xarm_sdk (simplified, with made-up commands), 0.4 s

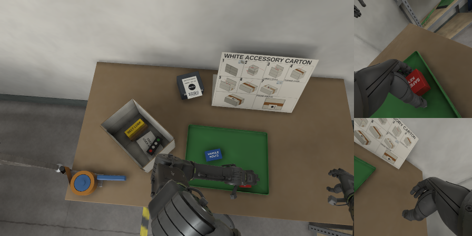R 523 -139 229, 4 1 -100, 94 34 4, 41, tips 13 12 105, 18 67 105, 3 66 105, -10 66 103, -23 68 92. L 352 57 21, 0 0 -100, -66 75 0, 69, tips 12 2 105, 17 -80 106, 4 -81 105, -10 -81 102, -23 -79 90. Base. Camera 109 259 1066, 23 22 -95, 68 -73 0
right.set_servo_cartesian([523.3, -138.8, 228.5, 177.8, 0.3, 109.9])
right.set_gripper_position(436)
right.move_thumb(13.1, 12.2, 104.6)
right.move_index(18.2, 66.5, 105.3)
right.move_middle(3.3, 65.9, 105.3)
right.move_ring(-10.3, 66.3, 102.5)
right.move_little(-23.3, 68.3, 91.9)
left.set_servo_cartesian([352.2, 56.6, 21.4, 180.0, -0.2, -138.5])
left.set_gripper_position(733)
left.move_thumb(12.3, 1.7, 104.9)
left.move_index(17.4, -80.0, 105.8)
left.move_middle(3.7, -80.7, 105.4)
left.move_ring(-10.2, -81.1, 102.4)
left.move_little(-22.7, -79.5, 90.0)
base.move(0.0, 0.0, 0.0)

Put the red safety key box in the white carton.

right.set_servo_cartesian([523.3, -138.8, 228.4, 177.9, 0.3, 109.9])
right.set_gripper_position(439)
right.move_thumb(13.1, 12.3, 104.6)
right.move_index(18.2, 66.4, 105.3)
right.move_middle(3.3, 66.2, 104.8)
right.move_little(-23.5, 68.3, 91.9)
left.set_servo_cartesian([351.6, 56.6, 19.9, 179.9, -0.3, -138.0])
left.set_gripper_position(731)
left.move_thumb(12.4, 1.6, 104.9)
left.move_index(17.4, -80.2, 105.7)
left.move_middle(3.8, -80.8, 105.4)
left.move_ring(-10.1, -81.3, 102.4)
left.move_little(-23.2, -81.4, 89.8)
